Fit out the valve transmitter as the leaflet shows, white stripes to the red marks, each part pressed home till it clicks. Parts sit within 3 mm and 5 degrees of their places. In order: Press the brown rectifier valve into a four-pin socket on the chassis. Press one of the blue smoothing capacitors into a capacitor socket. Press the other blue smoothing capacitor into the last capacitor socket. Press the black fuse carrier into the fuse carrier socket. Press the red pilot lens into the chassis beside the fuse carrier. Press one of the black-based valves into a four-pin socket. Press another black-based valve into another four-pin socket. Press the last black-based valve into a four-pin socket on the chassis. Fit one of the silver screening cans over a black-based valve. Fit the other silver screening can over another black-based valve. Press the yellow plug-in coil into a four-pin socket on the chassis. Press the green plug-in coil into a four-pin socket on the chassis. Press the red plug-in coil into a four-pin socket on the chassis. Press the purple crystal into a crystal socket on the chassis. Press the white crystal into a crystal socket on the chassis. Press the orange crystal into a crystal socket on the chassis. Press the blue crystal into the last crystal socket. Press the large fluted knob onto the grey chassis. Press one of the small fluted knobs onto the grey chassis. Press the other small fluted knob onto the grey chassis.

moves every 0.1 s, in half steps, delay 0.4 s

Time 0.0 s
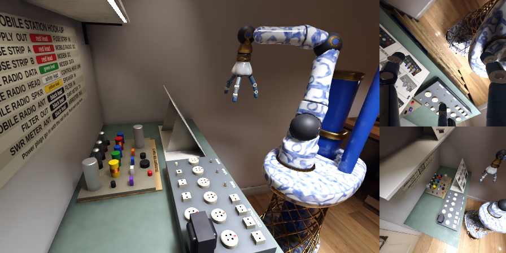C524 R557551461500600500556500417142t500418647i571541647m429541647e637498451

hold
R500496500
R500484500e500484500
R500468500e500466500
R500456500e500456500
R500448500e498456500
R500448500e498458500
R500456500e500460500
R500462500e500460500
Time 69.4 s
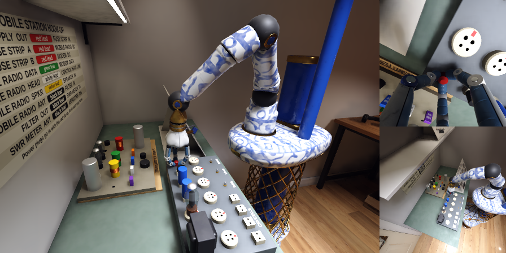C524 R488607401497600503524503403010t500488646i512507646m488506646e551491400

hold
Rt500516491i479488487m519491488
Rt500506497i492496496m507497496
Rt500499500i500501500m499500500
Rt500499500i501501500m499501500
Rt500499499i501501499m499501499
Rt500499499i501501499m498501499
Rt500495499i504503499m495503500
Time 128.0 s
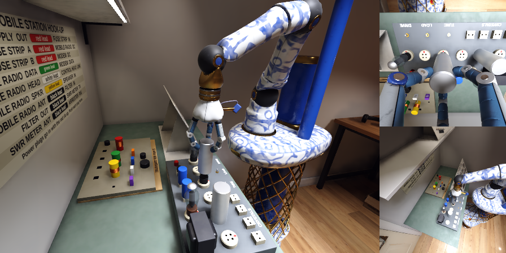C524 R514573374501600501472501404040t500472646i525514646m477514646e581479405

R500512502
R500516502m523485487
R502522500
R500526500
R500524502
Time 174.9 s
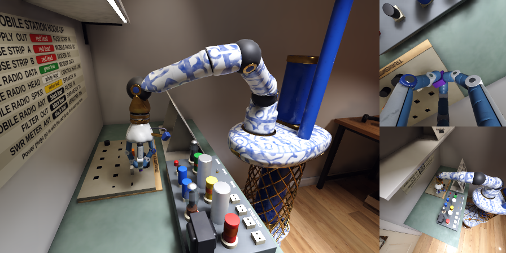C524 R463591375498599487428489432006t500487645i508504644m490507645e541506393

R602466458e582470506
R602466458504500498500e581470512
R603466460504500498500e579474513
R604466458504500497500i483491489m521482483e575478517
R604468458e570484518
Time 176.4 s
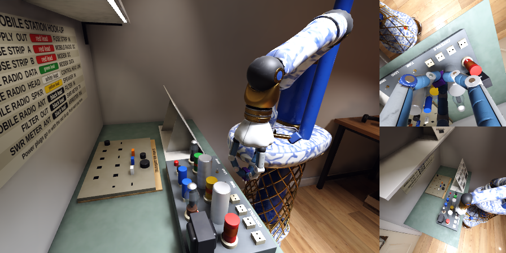C524 R540577345499600495427496431006t500487645i507504644m490506645e600488396

Rt499514493i493496496m514484488
Rt499514493
R500502500t499515492
R501518494506502501500t499515492m514484488
R503534488510502501500
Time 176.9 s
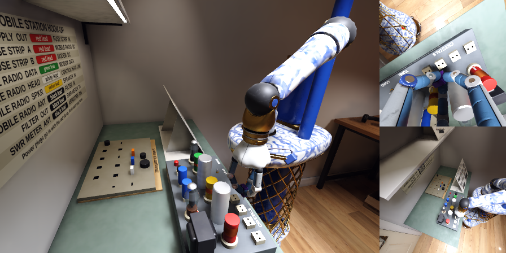C524 R540589345500600495427496431006t500487645i507504644m490506645e599492392

R503538488
R500530496
R500516502t499516491i493497496m515483487
R500506502500500500500
hold
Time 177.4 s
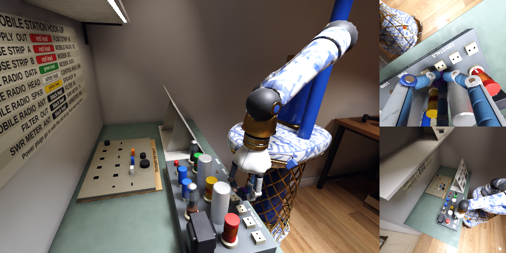C524 R540593344499600499427499432007t500487646i508504644m489506645e599495388

hold
R498502500502498500500t499516491i494497497
R498504498502496498500
R498504500
R500504502
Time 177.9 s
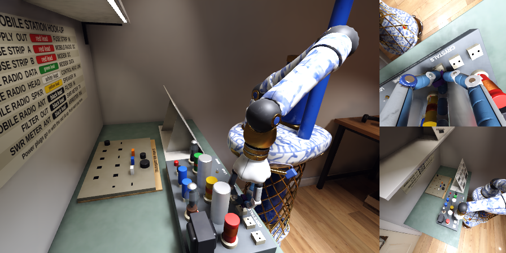C524 R541597343499600500427499432007t500487646i508504644m489506645e599497387

R500502500
R500502498
R500504500t499516491i495497497e505510495
R500506502t499516491e505510495
R500506500t499518490i492496496m517481485e502506496
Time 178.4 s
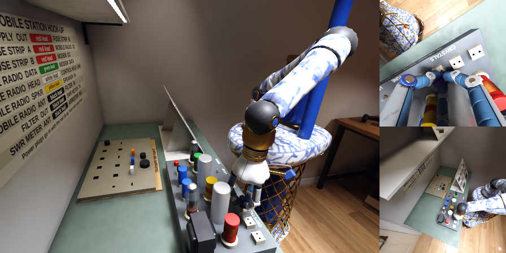C524 R540598343500600501428500431007t500487645i508504644m489506645e598498386

Rt499516491i495497498m515483487
Rt499517491
Rt499517491
R500500500t499517491
R500506500t499517490
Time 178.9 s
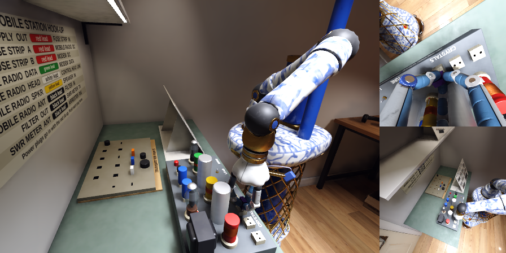C524 R540600343500600501428501431007t500487645i508504645m489506645e598500385

R500514500t499517490
R500518500t499517490
R500518500t499517490i494497496m516482486
R500518500t499517490i491495495m519481484
R500514500i481489485m522487485
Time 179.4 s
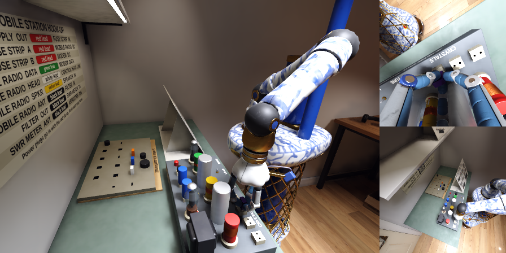C524 R540600343500600501428500431007t500487646i508504645m489506645e599500385

R500502498t500518490i480489484m523487484
R500490498
R500490498i481489485
hold
hold
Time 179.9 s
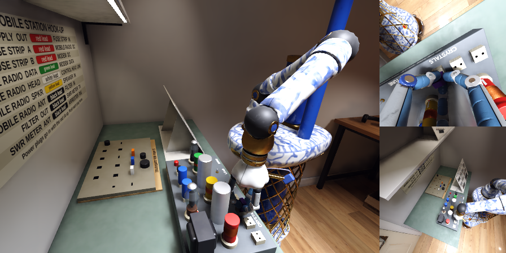C524 R540601343500600501428500431006t500487645i507504644m490506645e598500384

Rt500510495i490494493m512492492
Rt500500499i499500500m501500500
Rt500499500i501500500m499500500
Rt500499500i501501500m499501500
Rt500499499i502501499m499501499
Rt500498499i503502499m498501499
Rt500497499i503502500
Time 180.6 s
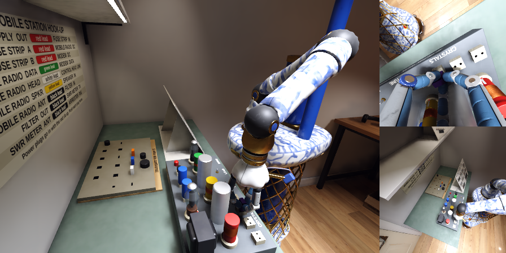C524 R540601343500600501428501431008t500485646i508504644m489507646e598500385

Rt500498500
Rt500499501i504503502m497501501
Rt500499501i505503502m497501501
Rt500498501i505503502m497501501
Ri504502502m498501501
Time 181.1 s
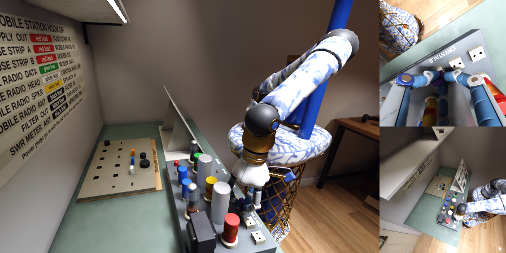C524 R540600343500600501428500431014t500482645i511506643m487509645e598500385

hold
R498488502t500498501i503501501m498501501
R498466502i502501500
R496444502
R489426505
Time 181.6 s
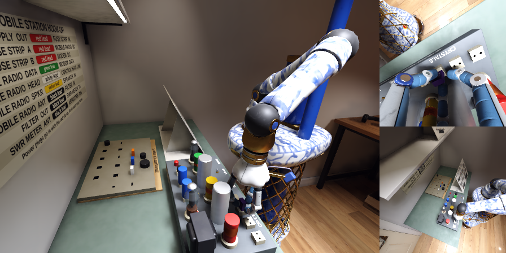C524 R540600343500600501428500431022t500480646i516510646m483510646e598500385

R476418513502500500500e495472524
R457418525502500502500e485476520
R437434535504500502500e472480513
R420454543503500504500e461486503
R412476548505500505500e456496497
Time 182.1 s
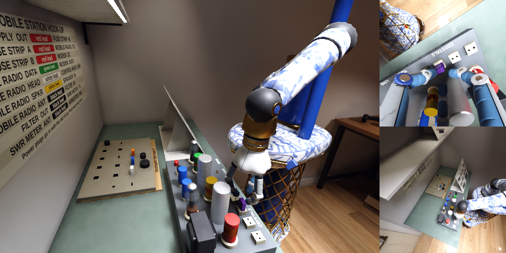C524 R539589344500600500428500431026t500479647i518510646m482511647e598494389

R409492552505500505500e451504492
R409506552503500504500e449510488
R409516552503500506500
R409522550503500506500
R409526550503500506500
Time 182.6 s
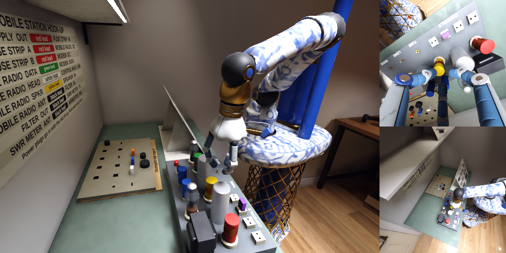C524 R521574354497600503428500430026t500479647i518511646m482511647e590490392

R411528552503500506500
R411530550503500506500e439530487
R414532548503500506500
R411534550503500506500
R411532552503500506500
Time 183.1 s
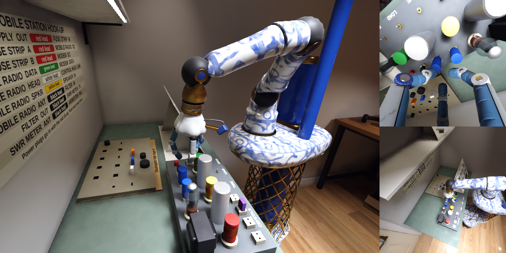C524 R496578367493600506428499430026t500479647i518511646m482511647e574493389

R413532550503500506500
R414534548503500506500e431542504
R414538546e431546508
R420542545501500506500
R431546540501500506500
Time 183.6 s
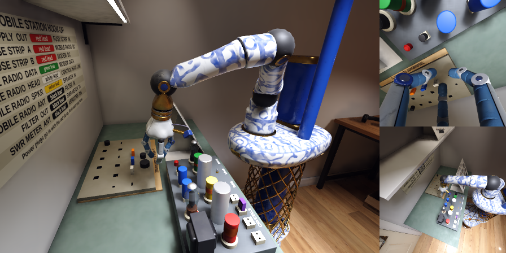C524 R472587381489599509428498430026t500479647i518511646m482511647e556501388

R448546528502500504500
R468542516502500504500
R487530507
R496514502
hold
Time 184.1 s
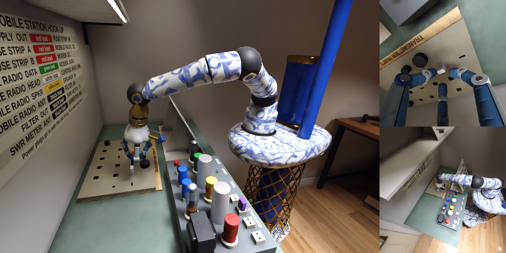C524 R450598393485598512428497431026t500479647i518511646m482511647e537513390

hold
R502498500
hold
hold
R500514500
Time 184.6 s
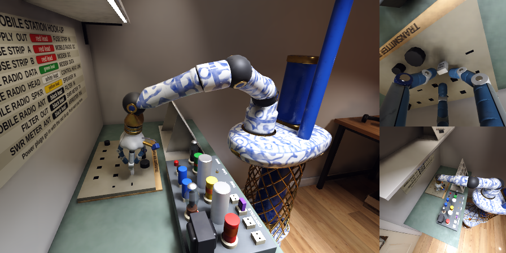C524 R445604395483598512428497431026t500479647i518511646m482511647e533518391

R500528502
R500528502
R500520500
R500514500
R500510500
